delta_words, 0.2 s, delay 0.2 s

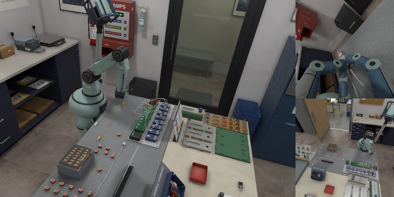R -142 1081 1791, 4 50 86, -3 86 -50, 4, tips 0 -4 141, 13 2 145, -13 3 145. Base. Camera 2023, 4 53 85, 100 -8 0

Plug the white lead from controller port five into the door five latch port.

R right 1 up 7 near 1 tipaway 0 open 8t500510494i470490479m529489479 B500500500
